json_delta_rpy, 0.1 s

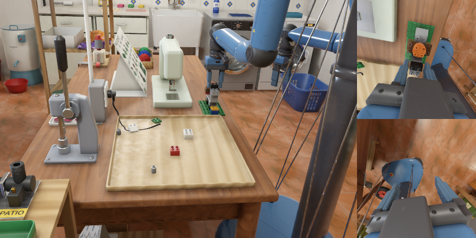R 253 -222 882, 0 0 -100, 0 -100 0, 94. L 402 73 887, 0 0 -100, -61 -79 0, 41. Base. Camera -458 1115 1353, 65 -63 -43, -68 -73 4

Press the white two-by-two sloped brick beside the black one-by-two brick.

{"left": {"position": {"x": -0.2, "y": 0.0, "z": 1.6}, "grip": 0.49}}
